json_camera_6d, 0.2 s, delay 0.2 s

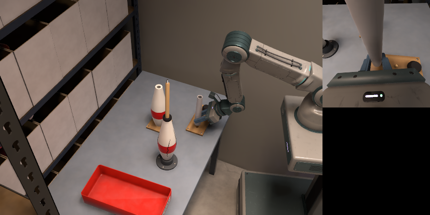R 176 51 1715, -73 32 60, 26 -68 68, 29. Base. Camera 1325, -1 -71 -71
{"arm": {"position": [0.176, 0.051, 1.715], "rotation": [-0.629, -0.655, -0.418, 0.258, -0.684, 0.682], "gripper": 0.029}, "base": [0.000, 0.000, 0.000]}

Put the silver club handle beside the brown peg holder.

{"arm": {"position": [0.177, 0.071, 1.734], "rotation": [-0.630, -0.655, -0.418, 0.259, -0.684, 0.682], "gripper": 0.019}, "base": [0.000, 0.000, 0.000]}
